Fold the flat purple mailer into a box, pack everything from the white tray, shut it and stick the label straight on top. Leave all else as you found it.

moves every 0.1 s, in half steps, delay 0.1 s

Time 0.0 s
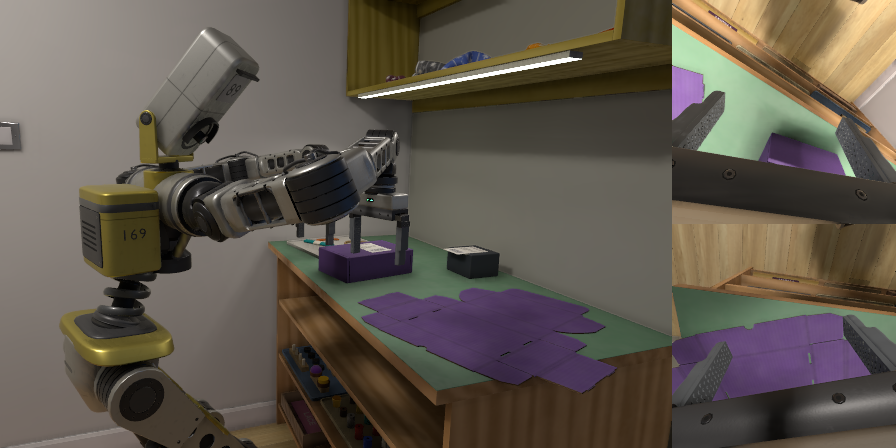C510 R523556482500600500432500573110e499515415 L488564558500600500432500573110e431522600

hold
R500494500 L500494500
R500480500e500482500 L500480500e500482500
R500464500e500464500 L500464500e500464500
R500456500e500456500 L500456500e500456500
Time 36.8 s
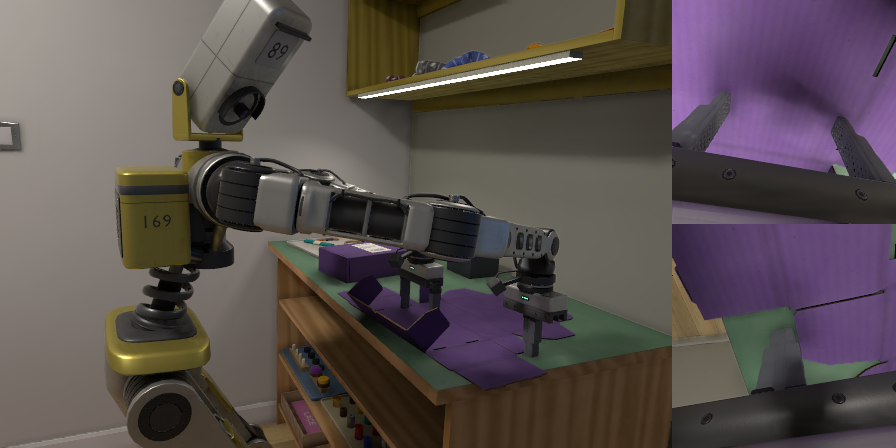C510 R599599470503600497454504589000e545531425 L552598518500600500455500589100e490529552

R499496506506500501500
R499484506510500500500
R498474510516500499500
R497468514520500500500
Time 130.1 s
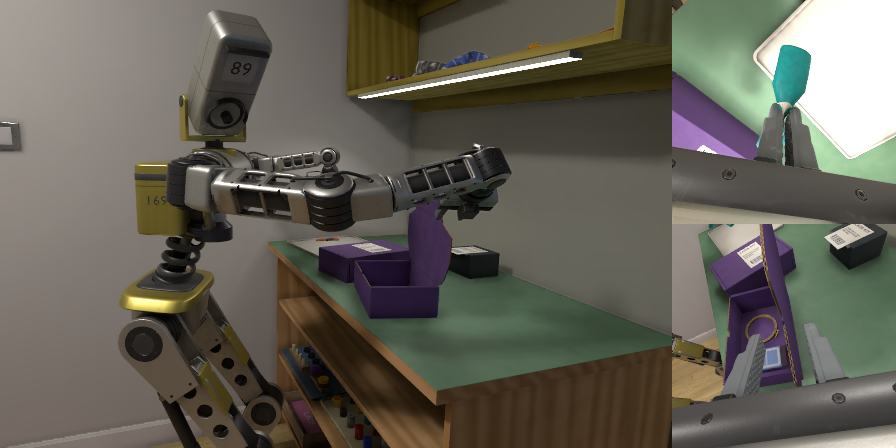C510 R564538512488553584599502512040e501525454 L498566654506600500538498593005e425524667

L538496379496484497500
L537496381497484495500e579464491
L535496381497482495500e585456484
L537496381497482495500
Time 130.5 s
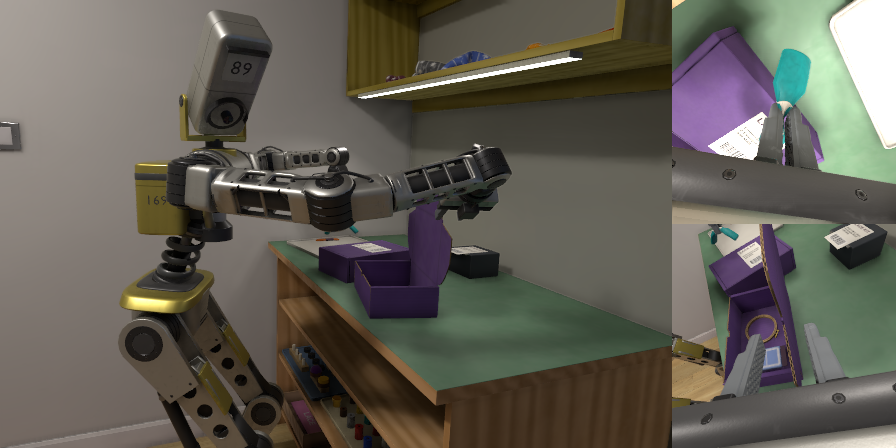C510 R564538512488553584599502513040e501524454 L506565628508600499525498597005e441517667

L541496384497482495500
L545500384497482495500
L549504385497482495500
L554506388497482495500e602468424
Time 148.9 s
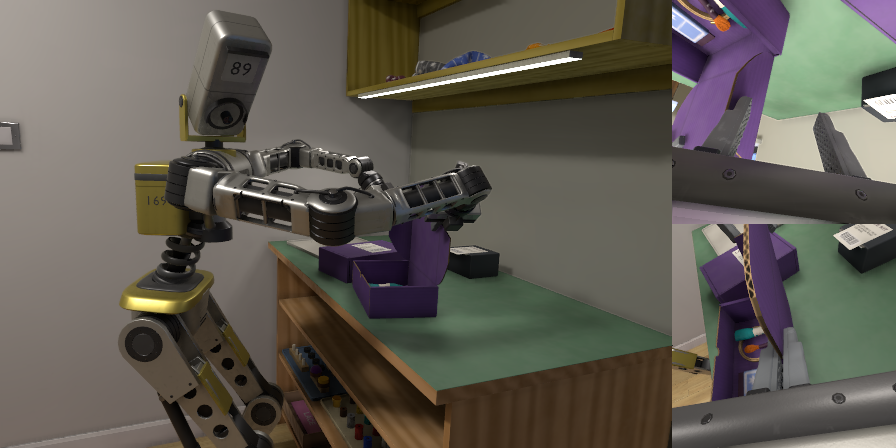C510 R561548529488553584599502513002e502532458 L549557587552571452567502575062e464511659

R502508500 L515492454489564492500e543554480
Re499504496 L514494450485566493500e556554464
L513492443483566493496
L512492447481552494500
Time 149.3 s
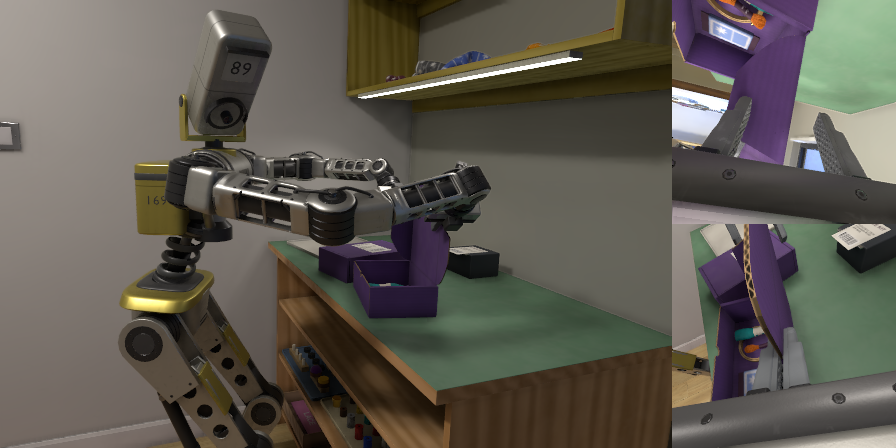C510 R561548529489553584599502512002e501531457 L552555577525562426594503534061e473521654

L511496455480534496488
L512500461489518496500
L513502466496506497483
L514500478
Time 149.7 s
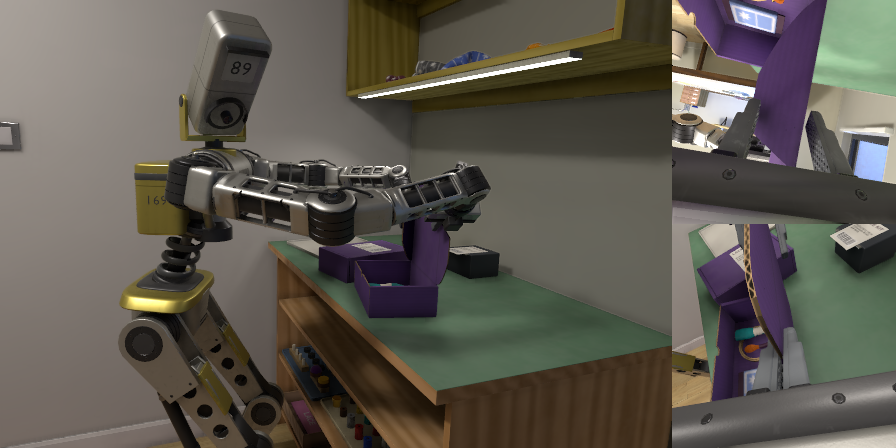C510 R561548529490553584599502511002e501531457 L554554567508553416599502511032e484527644

L514500492500498500477
L509500498
hold
hold
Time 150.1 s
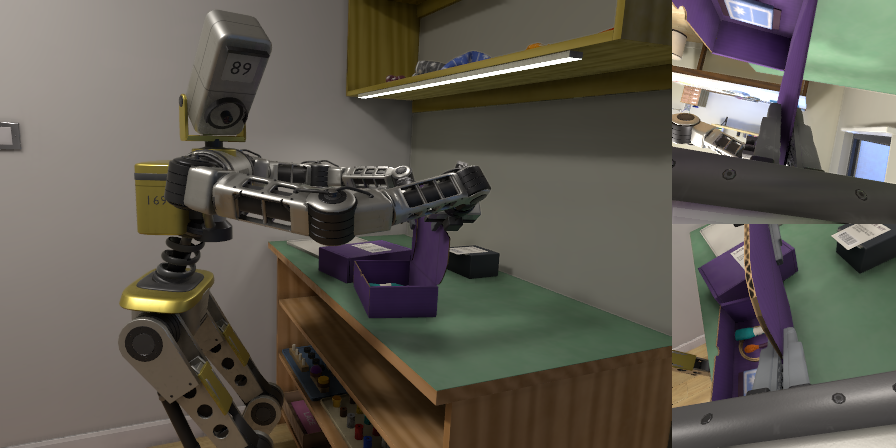C510 R561548529489553584599502512002e501531457 L556554566508553416599502511008e486528642

L504500499500498500497
hold
hold
hold
R500508500500500500516
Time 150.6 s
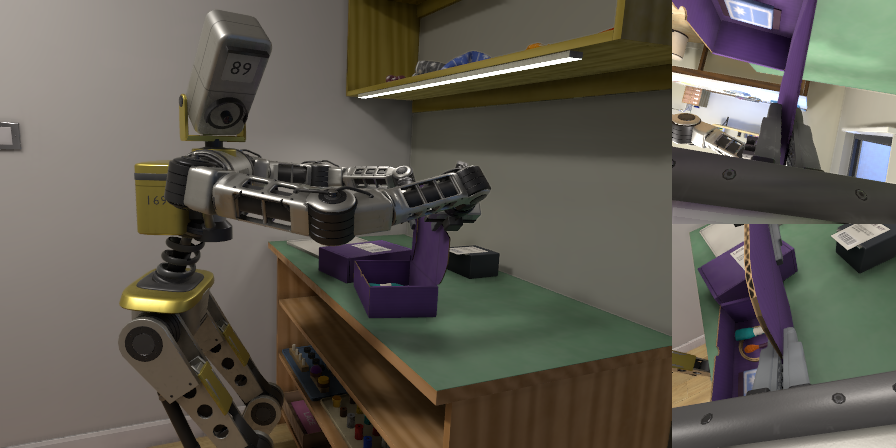C510 R561548529489553584599502512002e501531457 L556554566507553416599502510007e486528641

hold
hold
hold
R502494490
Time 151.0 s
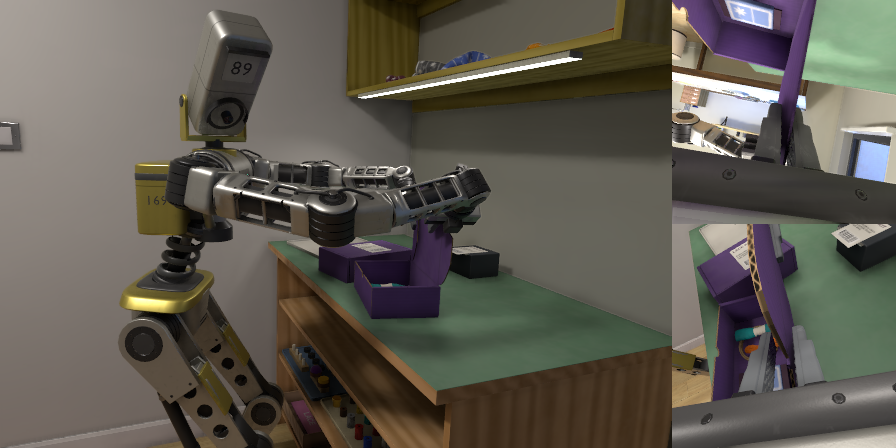C510 R561549529489553584599502512018e501532457 L557554565508553416599502511007e486528641

R505484473
R510470451500504500500
R515462425496508501500
R523472415489518502522
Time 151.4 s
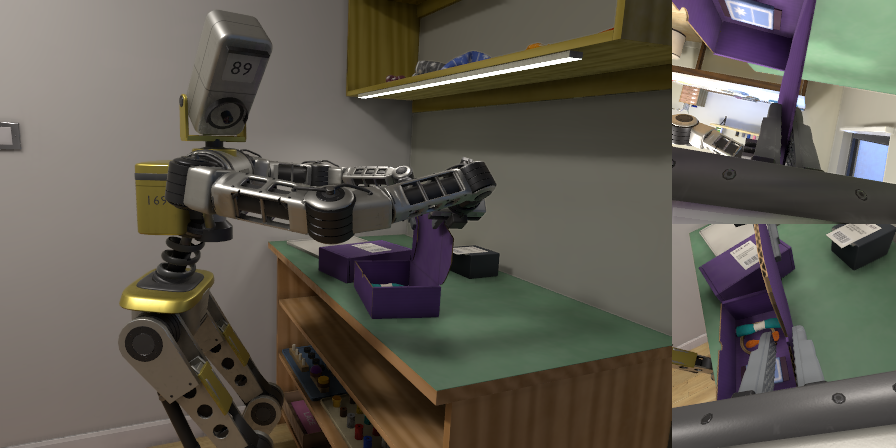C510 R563544521491554584599502510018e501530455 L557554565509553416599502511007e486528642

R533500423479534504500
R542524429468550506500
R549536426462562507500
R541540435464568507500
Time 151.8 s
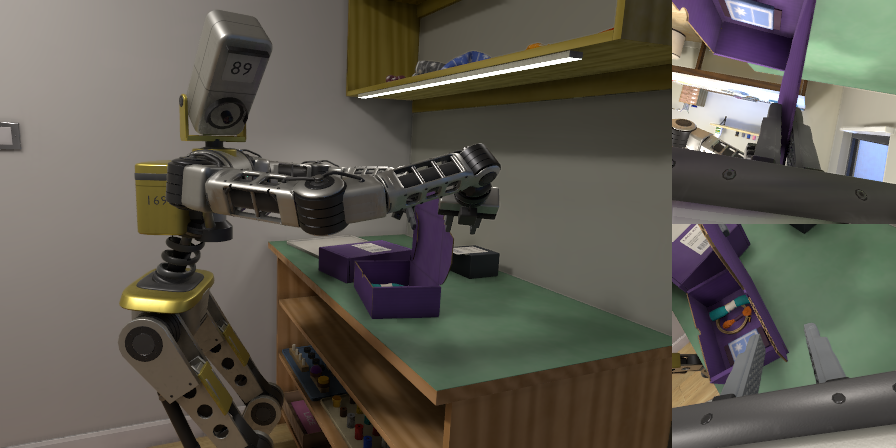C510 R571545504512569572598505479040e497525446 L557554565509553416599502511007e486528642

R522542461475570505500
R504538489487566502500
R491534504496558501500
R488526510500544502500
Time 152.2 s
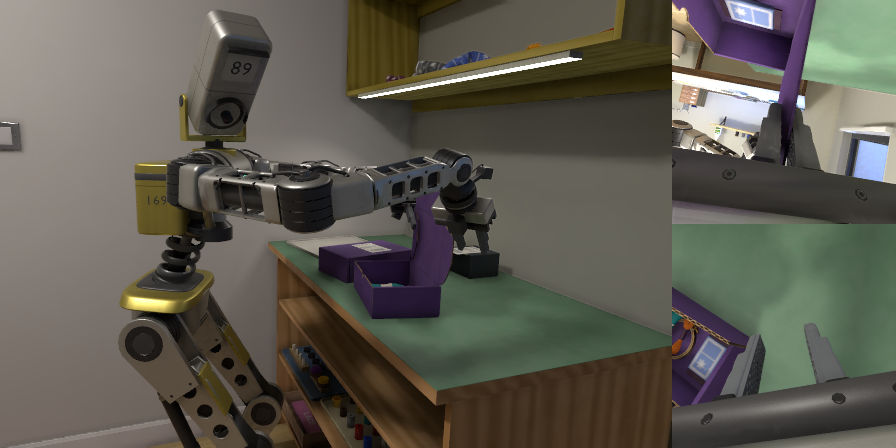C510 R575554497540579546575501433040e492523437 L557554565509553416599502511007e486528642

R492518509500530500500
R487510504500520500504
R470504496500514502500
R458500496500508500506e477492473
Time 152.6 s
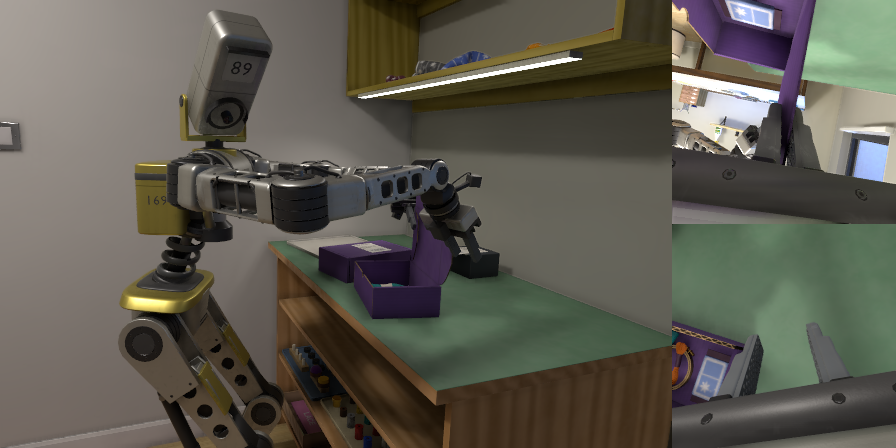C510 R572557498549580536559501419044e489523434 L557554565509553416599502511007e486528642

R451500501503506496500e470492468
R451500511505498495506
R457498522508482491500
R469496535512462488506
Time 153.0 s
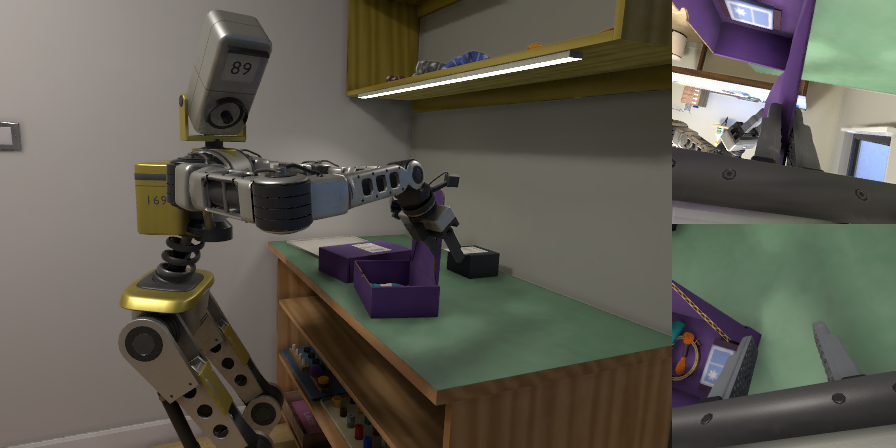C510 R561557499552577537558500418056e483522428 L556554566508553416599502511007e486528642

R486494542514440489500
R499492547514426491500 L500502498
R501490555514422491500 L500502500
R499490559516424491500 L498502500501498496500
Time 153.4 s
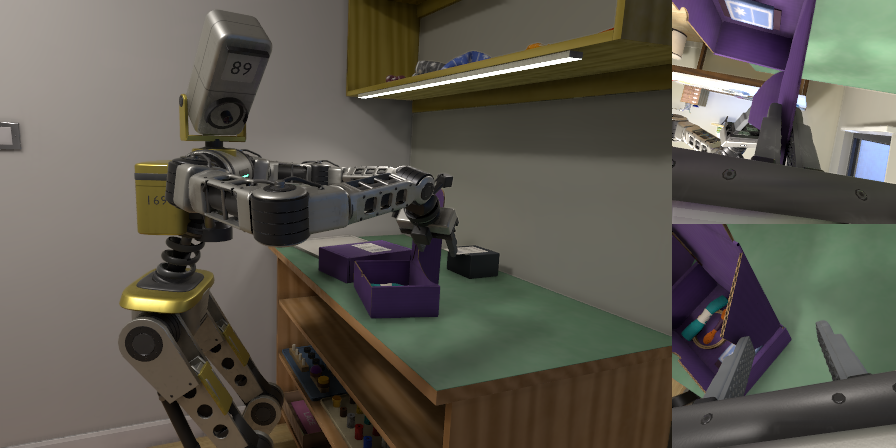C510 R559556508533568565588501453061e483527428 L556554565508553415599502511007e486528642

R496492560516426489500 L494502499502498492500
R491494557517436487496 L490502498502500490500
R487496548517454485500 L486502497503500486500
R484502540516472483488 L484502497503500482500
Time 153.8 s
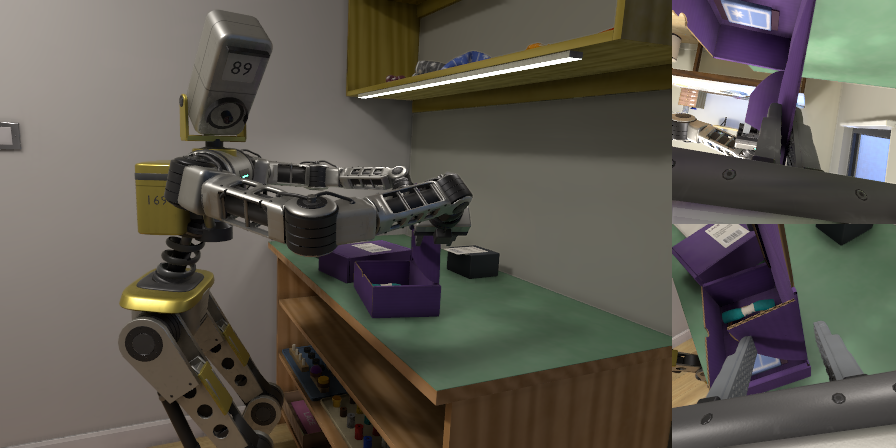C510 R557554520500558582600496503057e493533441 L555554565512552416599496512007e484528644

R485504536510488480500 L482504497504500480500
R488504530504496478483 L480504496502502480500
R491502517502500480500 L480504498502502478500e478500520
R493504507503502484477 L484504497501500482500e480498517
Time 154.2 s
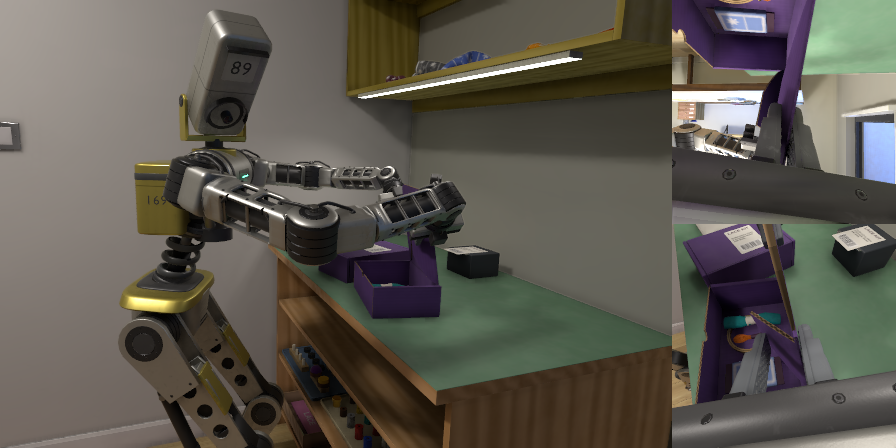C510 R554555527500552585597480512029e494537443 L551555565520552417597481511007e479529648

R498500502502502490500 Le490498508
L502500498498498498500
R504502501
hold
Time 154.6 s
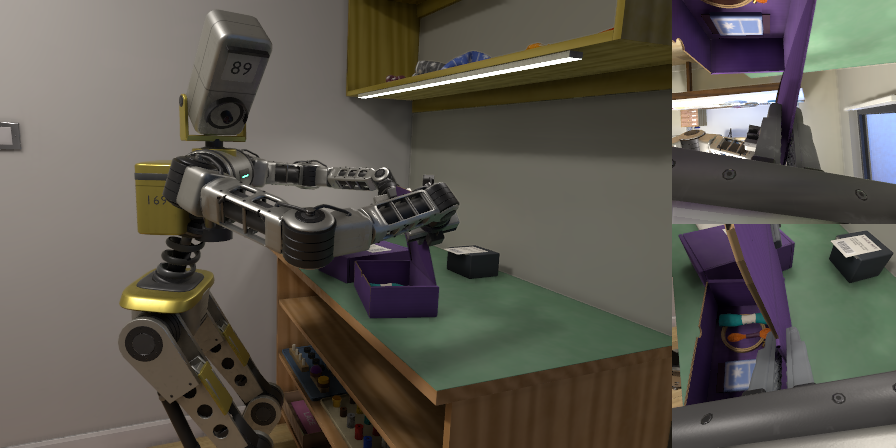C510 R554555527503552586596474513007e492538442 L549555565522552417596474510007e477528650

hold
R488506500503504484500 L488504498501498484500
R476512497504504468500 L474510495502498468500
R470516496505502464500 L469514494503496464500
R472518497505502464500 L473516495503498464500
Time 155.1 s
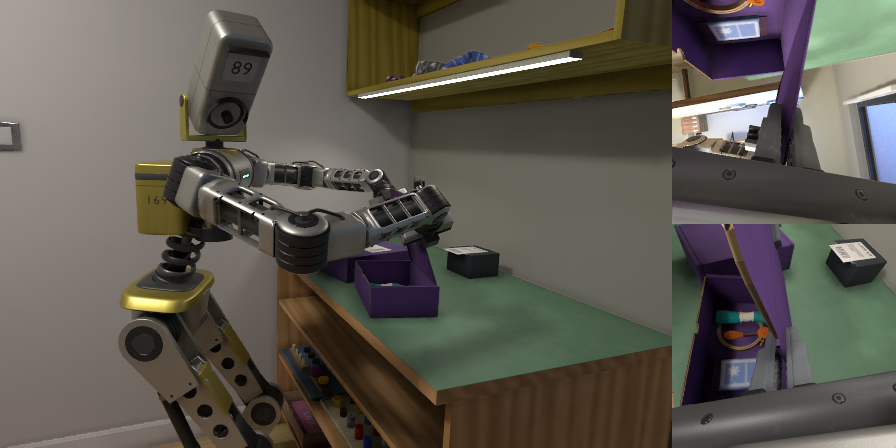C510 R551556527509550586592463512007e489540437 L546556564528550418592463509007e473529653

R474520499505504462500 L474518497501498464500
R474522499507504463500 L474520497501498464500
R476524497507502465500 L476522495501498464500
R478526498507502465500 L478524496501498464500
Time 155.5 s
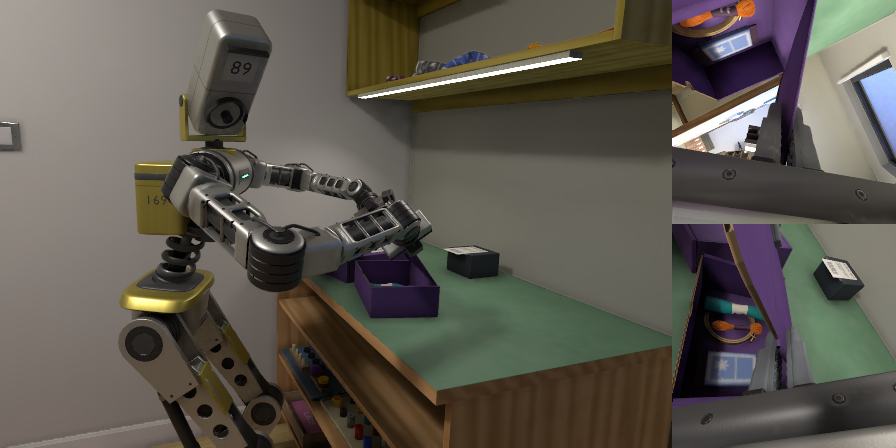C510 R544560526522542588577438510007e479545430 L540560564542542420578438508007e465531658

R478528498507502465500 L478524498501500464500e478506510
R480526498506502467500 L480524496500500467517e484504507
R490516498504502480500 L490514498500498482500e493502503
L496504497e498502502
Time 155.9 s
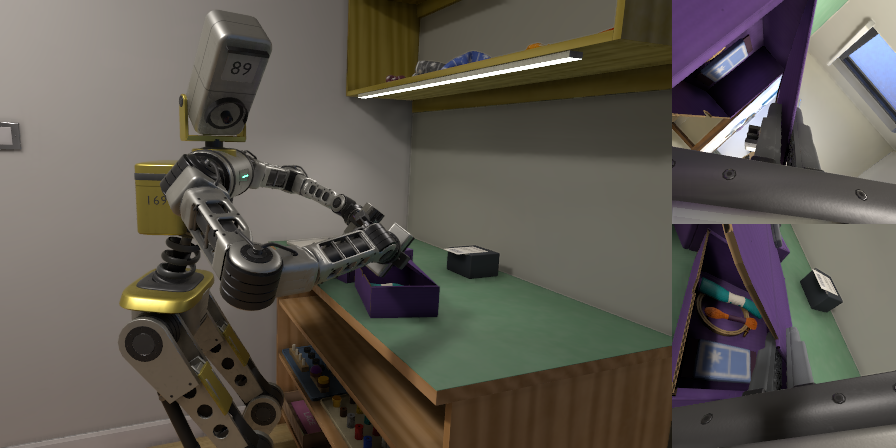C510 R539565526533532589557418508006e471551426 L535566563552532421558418505013e460532660

L500498498498500500500
L500498502
L488494518
L476486538500500500500
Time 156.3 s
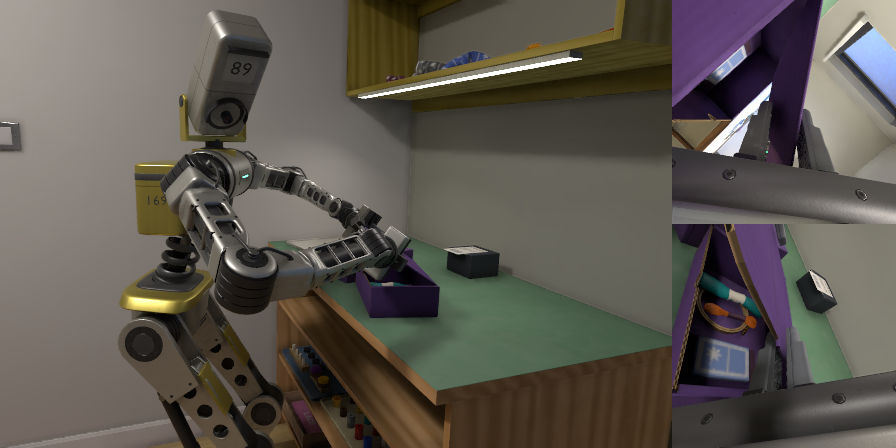C510 R539566526534530589555417507006e470551425 L534566563553530421556417506024e460533660

L461476556507504497500
L454466560515510495476
R500504500 L459464541531520490500
L472464519546528484500
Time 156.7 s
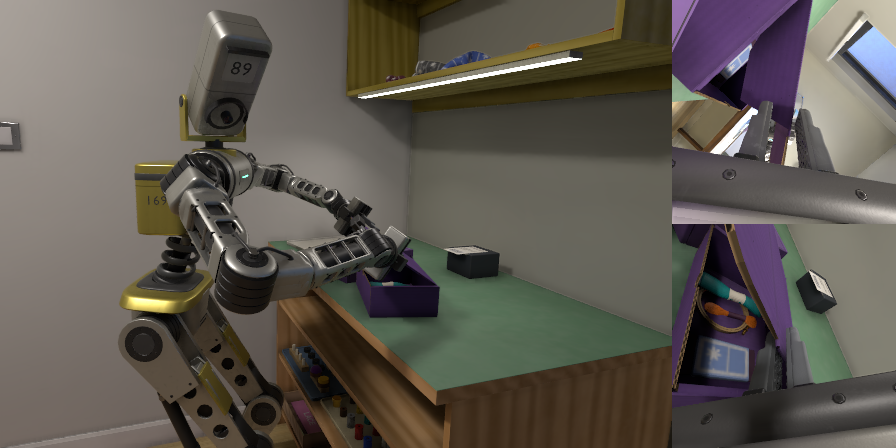C510 R539566526535530589555417507006e470551425 L527561574551533421554416500024e446531665

L480464510559534481500
L482462509567538478500
L483460505567540478500e553486488
L485464495565538480500e571482479
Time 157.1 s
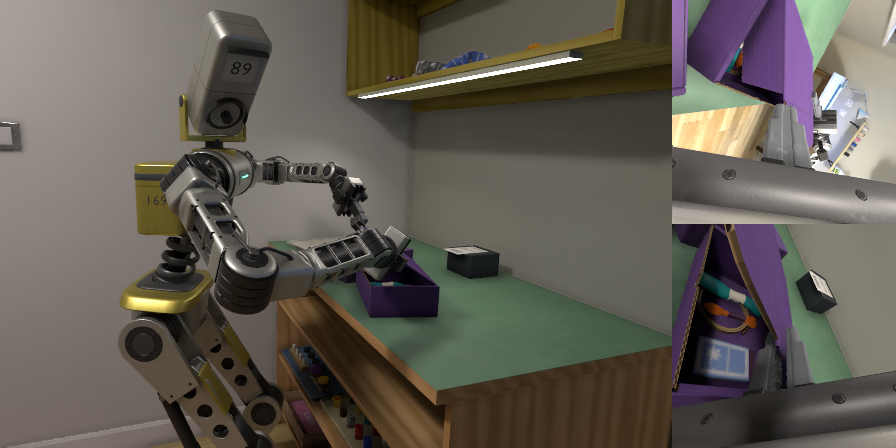C510 R539566526534530589555417507006e470551425 L521553577539559429536420452000e447526665

L492472466556532486500
L498482435546524495500
L506494407532514502500
L512502388521506506500
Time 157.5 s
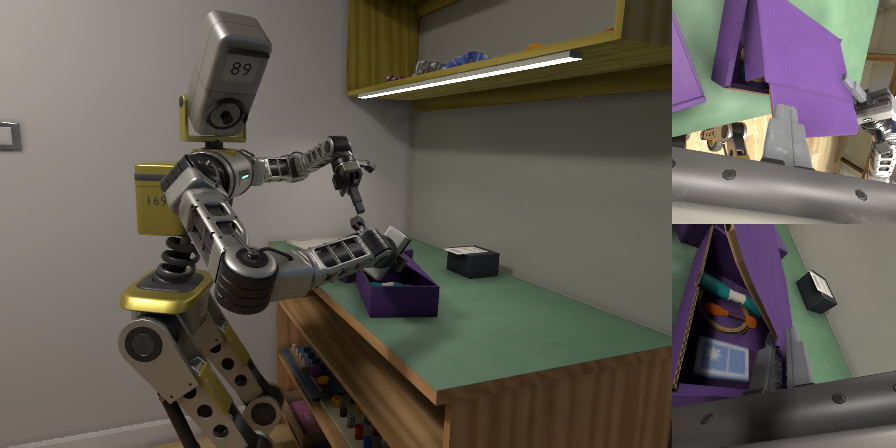C510 R539566526534530589555417507006e470552425 L519546570531582451511446417000e468522657

L513506382517504509500
L511506382515504509500e593472379
L510504388513502507500e572470382
L507506400511502506500e551472394
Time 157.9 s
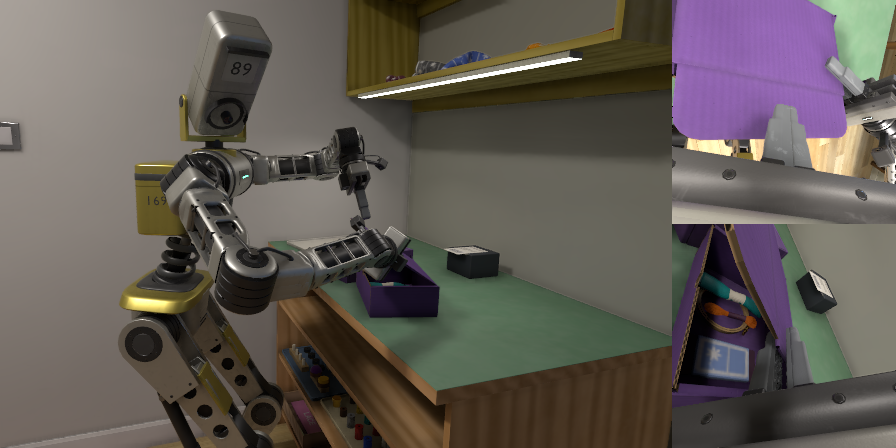C510 R539566526534530589555417507006e470551425 L522547545524590463511460409000e493518633

L497516434507502505500e527488432
Re502496498 L486524469e512508472
R500502500498498502500 L478526490500500500500
R500502500496496501500 L474526495
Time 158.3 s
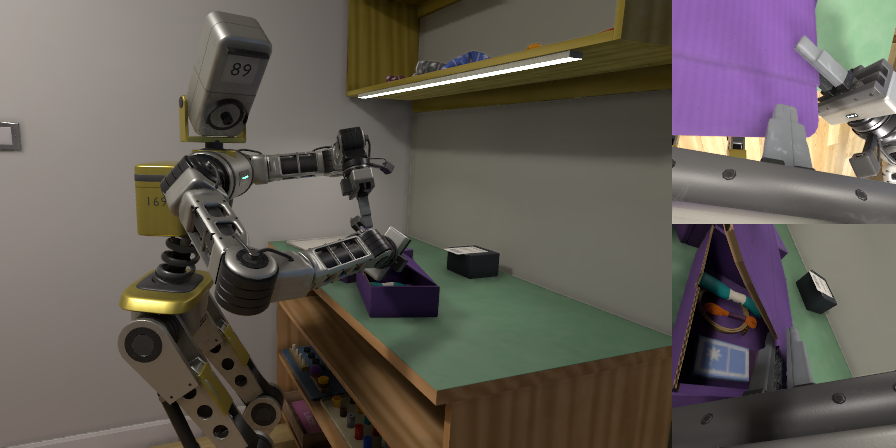C510 R539566526534530589555417507006e470551425 L521550530521593469512466407000e500515617

L472530497500502500500
L474536499
L480542500
L488544500
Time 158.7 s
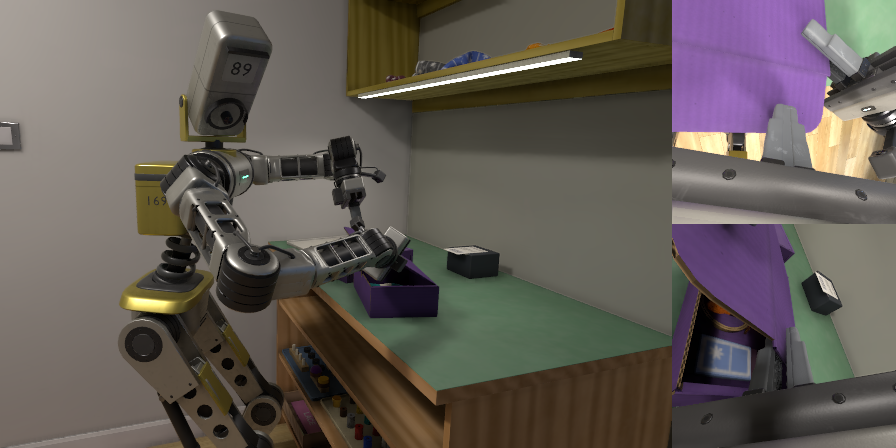C510 R538567526532532589554417511006e470551425 L517556529523592469511466407000e500518617

R508494500502502502500 L496542499
L502540500
R504494499502502500500 L507538503
R502494498504502499500 L513538505
